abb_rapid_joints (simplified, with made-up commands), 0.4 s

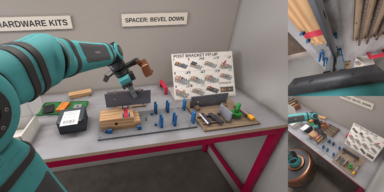R joints -35 -14 117 -24 71 78, 496 204 135, 32 -24 -92, 59 81 0, 6. Camera 40 -315 510, 62 62 -49, 70 -72 -2
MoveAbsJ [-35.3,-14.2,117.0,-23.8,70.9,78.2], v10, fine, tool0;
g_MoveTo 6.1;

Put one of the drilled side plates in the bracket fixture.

MoveAbsJ [-35.3,-13.6,120.4,-24.1,67.1,79.8], v80, fine, tool0;
g_MoveTo 0.3;
